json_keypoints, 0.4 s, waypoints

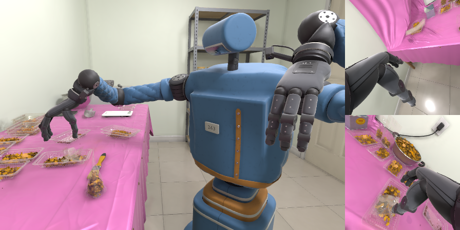R 603 -418 104, 0 0 -100, 80 -60 0, 72, tips 16 2 124, 28 91 125, 6 91 125, -17 91 121. L 459 251 224, 0 0 -100, -100 0 0, 96, tips 17 13 122, 29 -106 123, 6 -107 125, -18 -107 121. Camera 879 317 335, -75 -62 -22, -64 77 1
{"right": {"points": [603.2, -418.5, 224.2, 566.6, -390.5, 104.1, 640.3, -446.3, 104.2], "thumb": [16.5, 2.0, 123.7], "index": [27.6, 91.0, 125.1], "middle": [5.6, 90.9, 124.6], "ring": [-16.5, 90.8, 121.2]}, "left": {"points": [459.4, 250.1, 343.7, 401.0, 250.5, 223.9, 517.0, 250.6, 223.5], "thumb": [16.9, 12.6, 122.0], "index": [29.1, -106.0, 123.5], "middle": [5.6, -106.9, 124.6], "ring": [-18.0, -107.0, 121.0]}}

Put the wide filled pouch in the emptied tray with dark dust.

{"right": {"points": [603.2, -417.9, 242.8, 566.4, -389.9, 122.7, 640.3, -445.7, 122.8], "thumb": [16.8, 1.6, 123.4], "index": [27.1, 91.3, 125.2], "middle": [5.6, 91.0, 124.6], "ring": [-16.9, 90.9, 121.2]}, "left": {"points": [459.4, 250.2, 343.5, 400.9, 250.6, 223.8, 516.9, 250.6, 223.3]}}
